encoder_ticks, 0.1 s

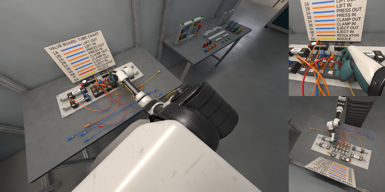R joints 17 7 85 28 -53 28, 589 -199 70, 23 61 -76, 94 -35 1, 2, tips 17 34 107, 18 57 109, 7 46 63, -10 43 56, -22 42 51. Torso joints 429. Base. Head -45 60. Camera 38 -51 695, 35 -35 -87, -71 -71 0
2246,2131,3011,2366,1448,2370,2,17,34,107,18,57,109,7,46,63,-10,43,56,-22,42,51,429,0,0,2048,1537,2730

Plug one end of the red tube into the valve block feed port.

2247,2135,2997,2376,1453,2364,0,19,47,99,21,43,100,7,46,63,-10,43,56,-21,41,51,429,0,0,2048,1537,2730
